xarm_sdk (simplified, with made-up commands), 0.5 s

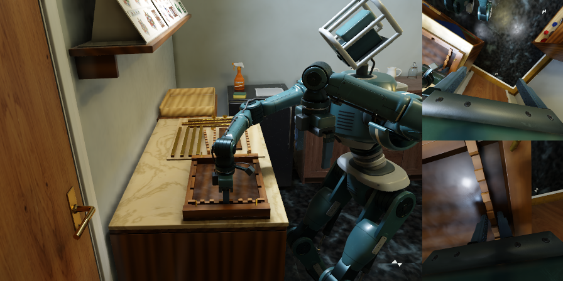R 557 17 27, 0 1 -100, 35 94 1, 22. L 410 281 300, -1 0 -100, 0 100 0, 110. Base. Camera 916 991 708, -28 -88 -39, -94 32 -4
right.set_servo_cartesian([557.2, 16.8, 26.8, 179.6, 0.1, 159.6])
right.set_gripper_position(172)
left.set_servo_cartesian([410.4, 281.3, 299.6, 179.9, -0.3, 180.0])
left.set_gripper_position(850)
base.move(0.0, 0.0, 0.0)

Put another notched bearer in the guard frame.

right.set_servo_cartesian([542.7, -8.3, 108.7, 179.7, 0.1, 164.7])
right.set_gripper_position(295)
left.set_servo_cartesian([410.5, 281.2, 300.0, 179.9, -0.3, 180.0])
base.move(-0.1, -0.1, 0.0)
